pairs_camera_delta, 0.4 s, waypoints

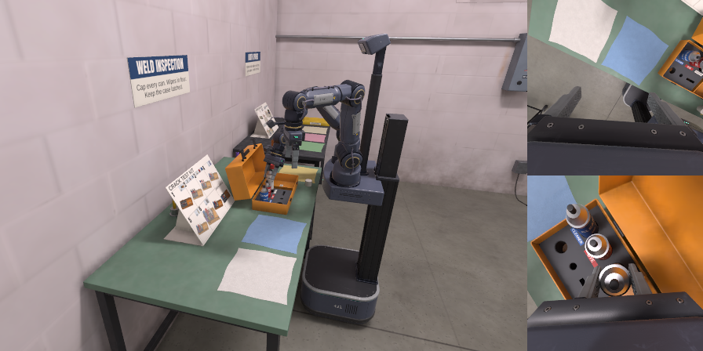R 31 7 1662, -29 95 9, -74 -28 61, 44. L 107 -62 1149, -2 91 40, -13 -40 91, 110. Base. Camera 804, 2 -92 -40

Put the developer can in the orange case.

R: position x=+0 y=+6 z=+2 grip=-5 | L: position x=+0 y=+0 z=+0
